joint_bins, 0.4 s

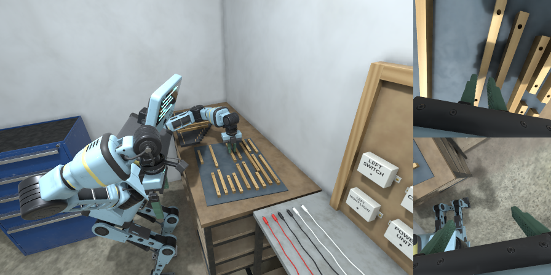R joints 66 138 1 110 144 -105 15, 272 -418 284, 0 0 -100, 0 -100 0, 110. L joints 133 33 -86 90 97 -99 155, 566 168 43, 0 0 -100, 99 13 0, 21. Torso joints 274. Base. Camera 429 -890 759, -1 87 -50, 100 -4 -8

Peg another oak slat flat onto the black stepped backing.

128 128 128 128 128 128 128 255 126 131 128 131 126 130 128 48 128 128 128 128
